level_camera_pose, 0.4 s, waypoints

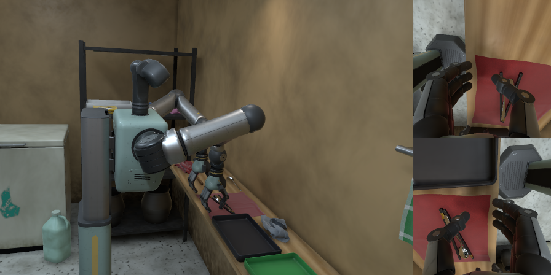R 72 643 1429, 0 100 0, -95 0 -31, 42, tips 0 -32 145, 23 27 147, 0 27 147, -23 27 146. L 7 642 1641, 1 100 0, 95 0 30, 35, tips 0 27 145, 23 -27 146, 0 -26 147, -23 -26 146. Base. Camera 691, 1 23 97, 100 -6 0
R518661607500600500405500469042t500500500i500500500m500500500r500500500 L502661660501600500595500530035t500500500i500500500m500500500r500500500 B500500500

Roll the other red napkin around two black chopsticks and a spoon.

R518665607500600500405500469035t500504500i500497500m500497500r500497500 L502665660501600500595500530035i500501500r500500501
